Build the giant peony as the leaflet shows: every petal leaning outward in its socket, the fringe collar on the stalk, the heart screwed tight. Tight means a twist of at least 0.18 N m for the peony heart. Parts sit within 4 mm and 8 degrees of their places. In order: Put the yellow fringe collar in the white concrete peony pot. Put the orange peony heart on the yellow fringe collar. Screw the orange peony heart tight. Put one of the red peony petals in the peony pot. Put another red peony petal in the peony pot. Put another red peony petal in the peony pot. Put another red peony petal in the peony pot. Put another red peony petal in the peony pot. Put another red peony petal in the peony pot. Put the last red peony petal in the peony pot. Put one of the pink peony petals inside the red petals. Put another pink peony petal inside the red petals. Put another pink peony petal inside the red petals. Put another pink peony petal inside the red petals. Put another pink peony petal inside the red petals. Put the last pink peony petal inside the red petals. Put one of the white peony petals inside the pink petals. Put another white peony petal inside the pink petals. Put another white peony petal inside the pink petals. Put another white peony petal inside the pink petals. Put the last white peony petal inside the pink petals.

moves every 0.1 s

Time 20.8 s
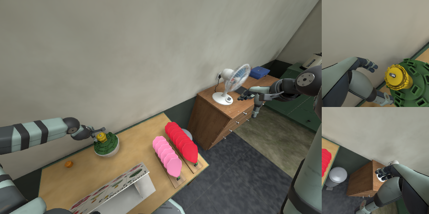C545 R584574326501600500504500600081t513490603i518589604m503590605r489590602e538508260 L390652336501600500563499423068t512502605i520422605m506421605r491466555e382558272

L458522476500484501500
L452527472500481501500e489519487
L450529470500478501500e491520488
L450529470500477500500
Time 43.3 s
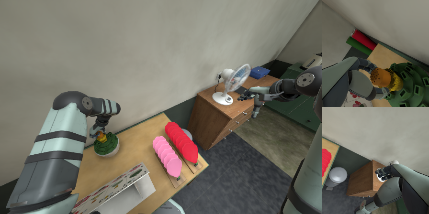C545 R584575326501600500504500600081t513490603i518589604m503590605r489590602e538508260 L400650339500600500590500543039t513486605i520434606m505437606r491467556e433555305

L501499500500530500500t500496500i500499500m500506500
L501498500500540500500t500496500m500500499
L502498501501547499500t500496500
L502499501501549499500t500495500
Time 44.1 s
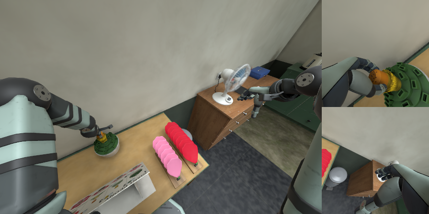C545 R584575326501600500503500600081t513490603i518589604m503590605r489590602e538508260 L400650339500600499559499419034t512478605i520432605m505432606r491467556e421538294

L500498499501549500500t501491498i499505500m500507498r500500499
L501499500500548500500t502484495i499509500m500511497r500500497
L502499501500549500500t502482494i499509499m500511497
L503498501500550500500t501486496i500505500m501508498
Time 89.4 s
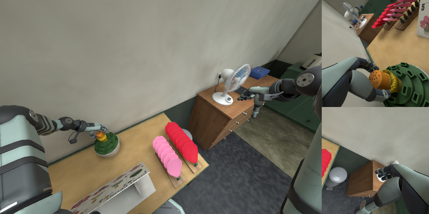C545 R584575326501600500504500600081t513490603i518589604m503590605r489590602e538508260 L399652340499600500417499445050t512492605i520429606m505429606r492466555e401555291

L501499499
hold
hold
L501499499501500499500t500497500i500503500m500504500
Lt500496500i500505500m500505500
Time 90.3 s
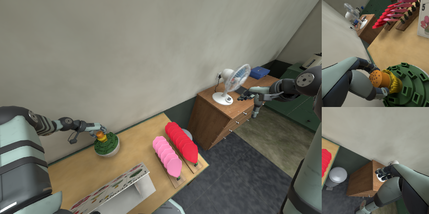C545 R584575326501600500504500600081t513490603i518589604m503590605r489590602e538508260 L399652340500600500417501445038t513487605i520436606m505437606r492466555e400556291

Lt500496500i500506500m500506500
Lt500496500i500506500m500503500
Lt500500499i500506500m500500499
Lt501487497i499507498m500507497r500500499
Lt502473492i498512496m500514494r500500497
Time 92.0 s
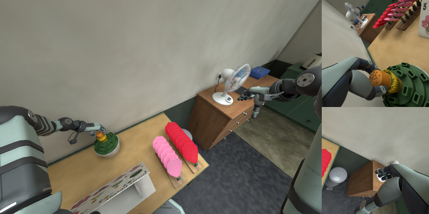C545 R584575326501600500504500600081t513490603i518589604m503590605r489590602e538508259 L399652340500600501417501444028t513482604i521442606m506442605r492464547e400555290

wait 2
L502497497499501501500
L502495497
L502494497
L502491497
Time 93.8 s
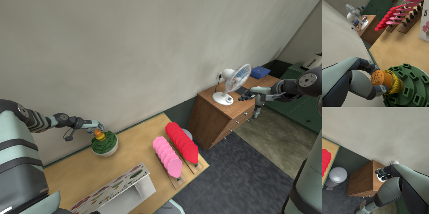C545 R585575325501600500504500600081t513490603i518589604m503590605r489590602e539507258 L400644339500600500417500444028t513482604i522442606m506443606r492464547e402548287

hold
hold
L505486498
L506485497500501501500
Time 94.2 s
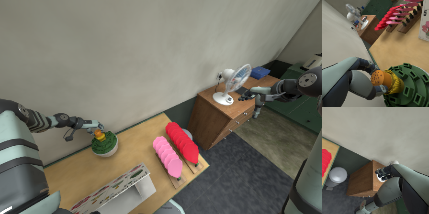C545 R585574326501600500504500600081t513490603i518589604m503590605r489590602e540507258 L400644339500600500417500444028t513482604i522442606m506443606r492464547e403548288

L505485497
L504486498
hold
hold
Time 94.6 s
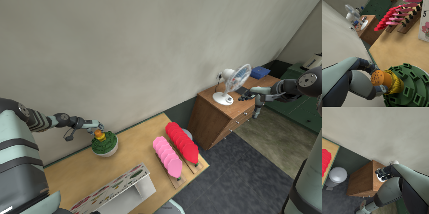C545 R585574325501600500504500600081t513490603i518589604m503590605r489590602e539507258 L401644339500600499417499445028t513482604i522442606m506443606r492464547e403547288

hold
L506486494500502500500
L509487489500504500500
L513487485500506501500
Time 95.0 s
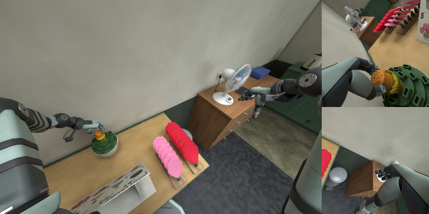C545 R585574325501600500504500600081t513490603i518589604m503590605r489590602e540507258 L402644337500600500415500447028t513482604i522442606m506443606r492464547e404547288

L515487482500509501500
L517487479500512500500
L518488477499513500500
L519489476499514500500
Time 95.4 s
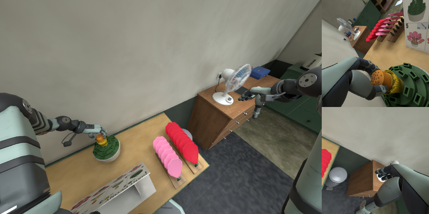C545 R585574325501600500504500600081t513490603i518589604m503590605r489590602e539507258 L408644329500600499408499462028t513482604i522442606m506443606r492464547e407544289

L518489477500515500500
L517489479500513500500
L515489481500511500500
L512489484500508501500
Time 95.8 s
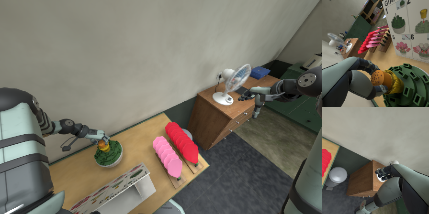C545 R585574326501600500504500600081t513490603i518589604m503590605r489590602e539508258 L414644321500600500402500481028t513482604i522442606m506443606r492464547e412542291

L510490487500506501500
L507493491
L505498494
L503499497
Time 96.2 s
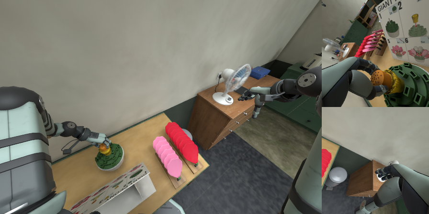C545 R585574326501600500504500600081t513490603i518589604m503590605r489590602e539508258 L416647318500600500401500486028t513482604i522442606m506443606r492464547e414543293

L502498498
L503496499
L503496498
L503495497
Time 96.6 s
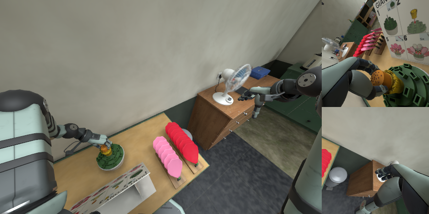C545 R585574326501600500503500600081t513490603i518589604m503590605r489590602e539508258 L416650318500600500401500486028t513483604i521442606m506443606r492464547e413546294

L503497496
L503497497
hold
Li496518494m499516492
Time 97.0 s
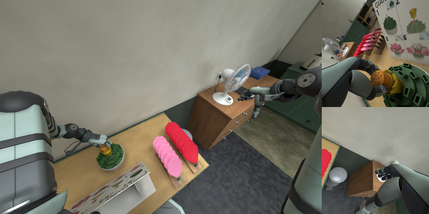C545 R585575326501600500504500600081t513490603i518589604m503590605r489590602e539508259 L416651319500600500401500486028t513483604i521443605m506444605r492464547e412547295

hold
L504496496
L503498496
L502499497
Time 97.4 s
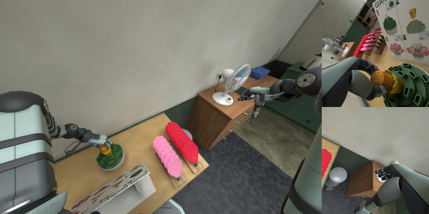C545 R585575326501600500504500600081t513490603i518589604m503590605r489590602e539508259 L416651319500600500401500486028t513484604i520443605m505444605r492464547e412547295

L501500497
L501501497
hold
hold
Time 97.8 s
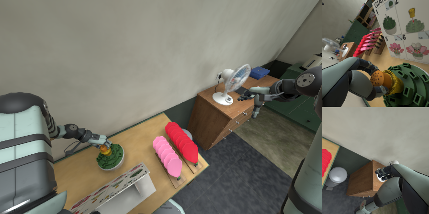C545 R585575326501600500504500600081t513490603i518589604m503590605r489590602e539508260 L415651319500600500401500486028t512484604i520443605m505444604r492464547e411548295

hold
hold
L502509496t502471491i499512496m500511496
L502508496t501489498i500504499m500504499
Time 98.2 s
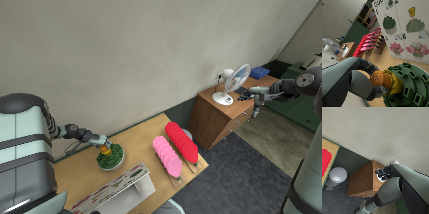C545 R584575326501600500504500600081t513490603i518589604m503590605r489590602e538508260 L414652320500600501401500486028t512485604i520444605m505445604r492464547e411549296

Lt500499500i500499500m500499500
Lt501500500i499499500m500499500
Lt500499500i499498500m500498500
Lt500499499i500498500m500498500
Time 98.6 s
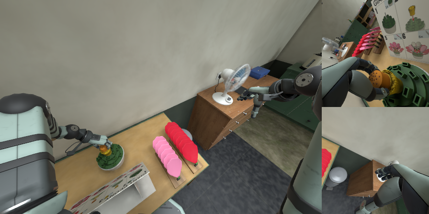C545 R584575327501600500503500600081t513490603i518589604m503590605r489590602e538508260 L415653319500600500401500486032t512488604i520443605m505443604r492464547e411549295

L500500496t500501499i500496500m500496500
L500497496t501503500i500491501m500493501r500501502
L501488497t501504500i500488500m500490501r500501504
L502479499500500500500t501506500i500489500m500488501r500501504
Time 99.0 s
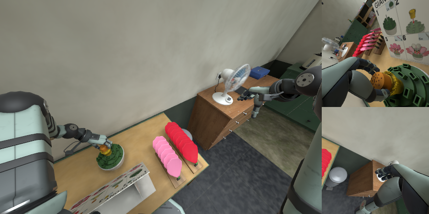C545 R584575326501600500504500600081t513490603i518589604m503590605r489590602e538508260 L415649319500600500401500486045t513491604i520433605m505435605r492465550e411547295

L509478501i500492500m500491500r500501505
L518482503500499500500t500503500i500496500r500501504
L533492506500498500500t500501501r500501504
L546501510501497500500m500499500r500500502
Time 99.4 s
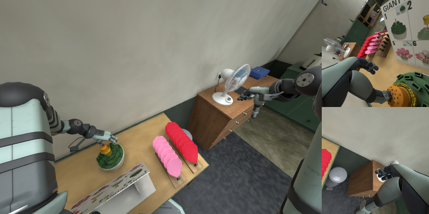C545 R584575326501600500504500600081t513490603i518589604m503590605r489590602e538508260 L425644322500600500401500484057t513497604i520427605m505428605r492466555e417541295

L557506511502496501500t500499500
L564509510502496500500
L567509508501496500500
L567508504501496500500
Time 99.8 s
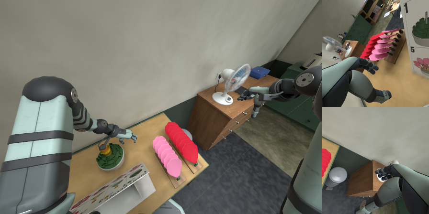C545 R584575326501600500504500600081t513490603i518589604m503590605r489590602e538508260 L453648326499600502402499478054t513494604i520427605m505428605r492466555e433539299

L566508498502496500500
L565508493502496500500
L564508485502496500500
L563509478502496500500
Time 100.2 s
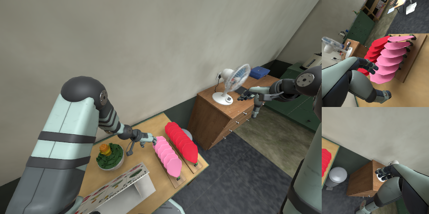C545 R584575326501600500504500600081t513490603i518589604m503590605r489590602e537508260 L478652324498600505404499473054t513494604i520427605m505428605r492466555e452540300

L561509473502496500500e533502495
L558508470502496501500e519503497
L554506470502496500500e512506500
L547505472501497500500e511511502
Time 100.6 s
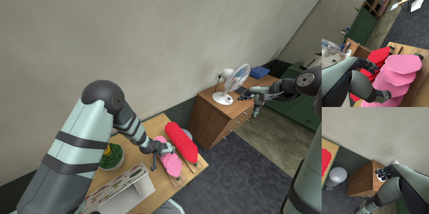C545 R584575326501600500504500600081t513490603i518589604m503590605r489590602e537508260 L504656312497600507406499466054t513494604i520427605m505428605r492466555e463542299

L534504478501498500500e509511503
L522502485e505510503
L511501492e501507503
hold
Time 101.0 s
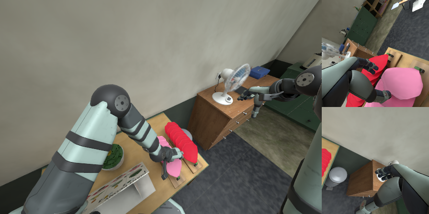C545 R584575326501600500504500600081t513490603i518589604m503590605r489590602e537508260 L515658305496600508407499464054t513494604i520427605m505428605r492466555e466545300

L499499499
hold
hold
hold
L498500499500499500500
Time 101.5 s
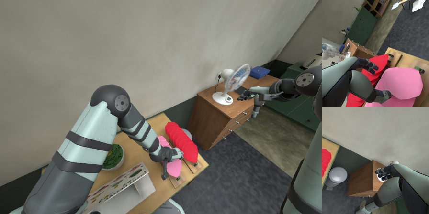C545 R584575326501600500504500600081t513490603i518589604m503590605r489590602e537508260 L515657305496600508407499464054t513494604i520427605m505428605r492466555e466545300

L496501500
L495502500
hold
hold
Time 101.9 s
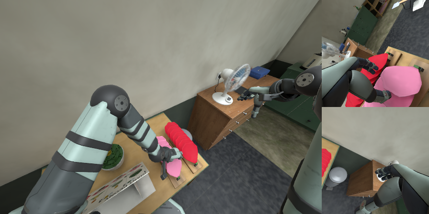C545 R584575326501600500504500600081t513490603i518589604m503590605r489590602e537508260 L514658306496600508407499464054t513494604i520427605m505428605r492466555e465546300

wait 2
Lt500502501i499498501m500504499
Lt500507501i497492501m499518492
Lt500512500i495487499m499530477
Lt500514499i495487498m500530466
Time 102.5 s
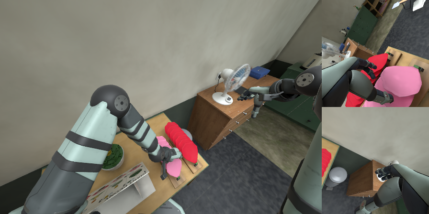C545 R584575326501600500504500600081t513490603i518589604m503590605r489590602e537508260 L514658306496600508407499464056t513503605i516417606m504452590r492466555e465546300

Lt500510498i496492498m501518467
Lm500507479
Lm501501492
Lm500500497
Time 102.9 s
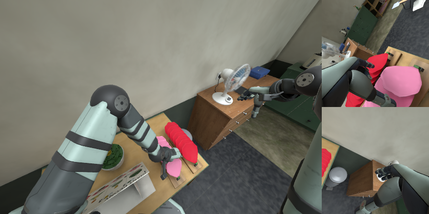C545 R584575326501600500504500600081t513490603i518589604m503590605r489590602e537508260 L514658306496600508407499464060t513510603i513411604m505463564r492466555e465546300

hold
B501494504
B504483510
B507471516
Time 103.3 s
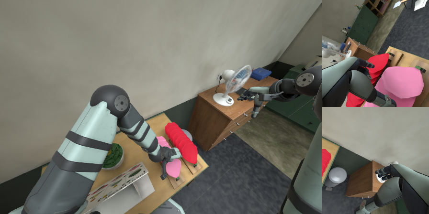C545 R585574327501600500504500600081t513490603i518589604m503590605r489590602e538508260 L515658306497600508407500464061t513510603i513411604m505463563r492466555e467546301

B509461522
B511453527
B512448529
B512446530
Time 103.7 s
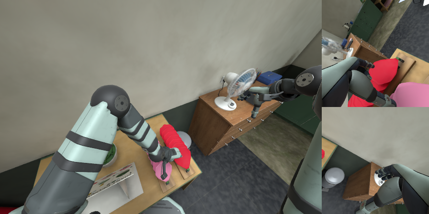C545 R584575327501600500504500600081t513490603i518589604m503590605r489590602e537508260 L515658306496600508407499464061t513510603i513411604m505463563r492466555e465546300

B512448530
B512452528
B510459524
B508467519
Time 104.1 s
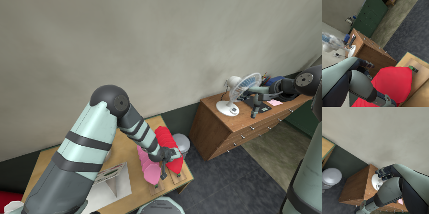C545 R583575326500600500503500600081t513490603i518589604m503590605r489590602e534508259 L514658306496600508407499464061t513510603i513411604m505463563r492466555e463546300

B505477513
B502489506
hold
hold
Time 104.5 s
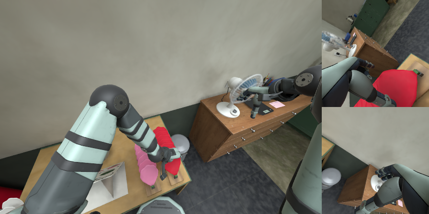C545 R583575326501600500503500600081t513490603i518589604m503590605r489590602e536508259 L513658305496600508407499464061t513510603i513411604m505463563r492466555e464546300

hold
hold
hold
hold
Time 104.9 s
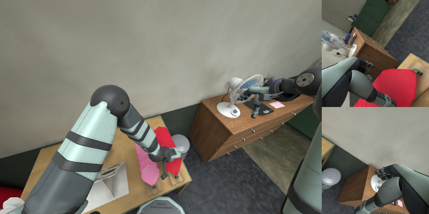C545 R584575327501600500504500600081t513490603i518589604m503590605r489590602e538508260 L515658306496600508407499464061t513510603i513411604m505463563r492466555e466546300

hold
hold
hold
L503502492t500496501e499506503
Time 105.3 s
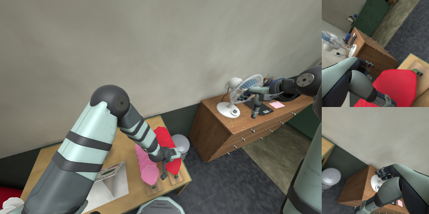C545 R584575326501600500504500600081t513490603i518589604m503590605r489590602e537508260 L514658306496600508407499464061t513510603i513411604m505463563r492466555e465546300

L508505484t500491501i499504501e498512506
L513507476t500488501i499507501e500518507
L516508471501501499500t500487501i500510501e503523507
L513506474t500488500i500510500e503523506
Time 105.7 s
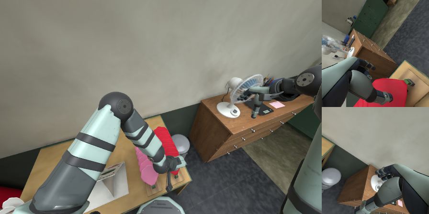C545 R584575326501600500504500600081t513490603i518589604m503590605r489590602e537508260 L520662295497600508407500465043t513497605i513420605m505463563r492466555e466553303

L509504481t500494500i500510500e501518505
L504502490t500495500i500510500e500511503
Lt500496500i500506500
Lt500499500i500501500
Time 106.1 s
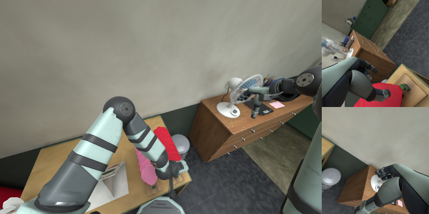C545 R584575326501600500504500600081t513490603i518589604m503590605r489590602e537508260 L522663292497600508407500464031t513490604i513431605m505463563r492466555e466559304

Lt500489499i500509499m500500499r500500499
L499501499t499500500i500502500r500500501
L498510499t500498500i500504500r500500501
L496521500501500501500t500498500i500504500r500500501e495524506
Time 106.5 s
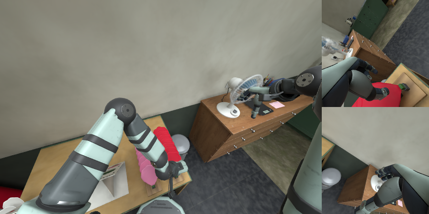C545 R584575326501600500504500600081t513490603i518589604m503590605r489590602e537508260 L522666292496600509406500465026t512487604i513435605m505463562r492466556e466560304

L495532502501501502500i500505500m500500501e491537508
L494540502501501502500t500496500i500504500e496540505
L495540500t500496500i500504500e501536501
L498534499t500496500i500504500e502530499
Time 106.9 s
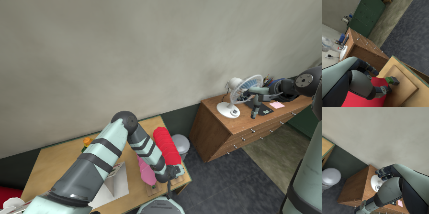C545 R584575326501600500504500600081t513490603i518589604m503590605r489590602e537508260 L520684292494599510406498466018t513482604i513440605m505463563r492466556e465577306

L500526498t500496500i500504500e496529499
L500518498t500496500i500504500e491524500
L499508500t500496500i500504500e493513500
Lt500496500i500504500
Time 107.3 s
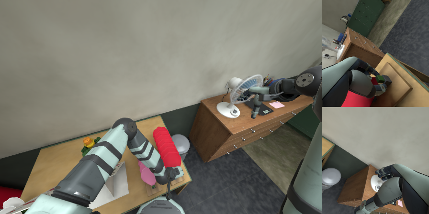C545 R584575326501600500504500600081t513490603i518589604m503590605r489590602e537508260 L520690293495599510406498466012t513478604i513444605m505463563r492466556e463586306

Lt500496500i500504500
L499499499t500496500i500504500
Lt500496500i500501500
L499500499t500496500i500499500
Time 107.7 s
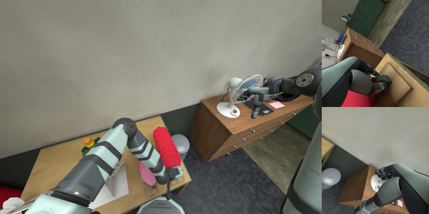C545 R584575326501600500504500600081t513490603i518589604m503590605r489590602e537508260 L520690293495599510406498466006t513474604i513446606m505463563r492466556e463586306

Lt500496500
Lt500498500i500502500
Lt500494498i501509498m500500498r500500498
Lt501490496i502514495m500500497
Lt501488495i502515494r500500497
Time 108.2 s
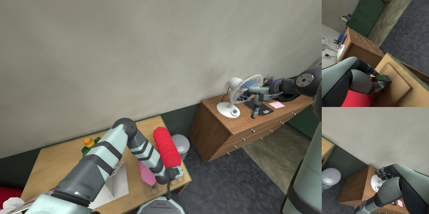C545 R584575326501600500504500600081t513490603i518589604m503590605r489590602e537508260 L520690293495599510406498466004t513472604i513447605m505463561r492466555e463586306

Lt501487496i502515495m500500497
Li502513496r500500498
Lt501486496m500500497r500500498
Lr500500498
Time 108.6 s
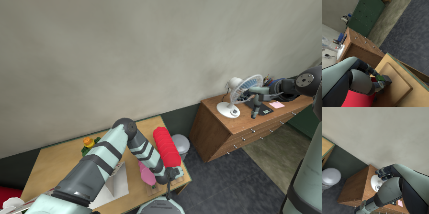C545 R584575326501600500504500600081t513490603i518589604m503590605r489590602e537508260 L520690293495599510406498466003t513471604i513448605m505463559r492466552e463586306

hold
Lt501487495i502514495m500500498r500500498
L499498499
L499491499
L499482500m500500498r500499498
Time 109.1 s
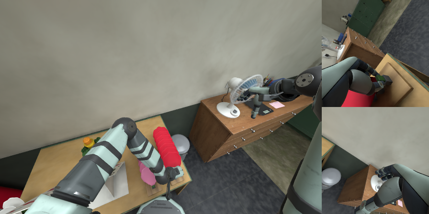C545 R584575326501600500504500600081t513490603i518589604m503590605r489590602e537508260 L520689292495599510406498466003t513471604i513448605m505463556r492466550e462585306

L498477500
L497474500
L492468504500499500500m500499498r500499499
L484462510
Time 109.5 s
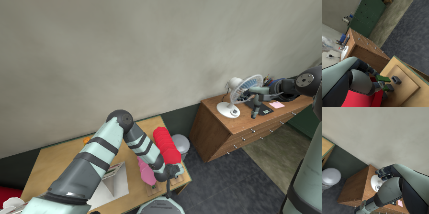C545 R584575326501600500504500600081t513490603i518589604m503590605r489590602e537508260 L519677294494599510406498465004t513471604i513448605m505462554r492465548e460575308

L471462518501498500500e464463503
L459464526501496500500
L452464530501495501500
L451464530501494501500
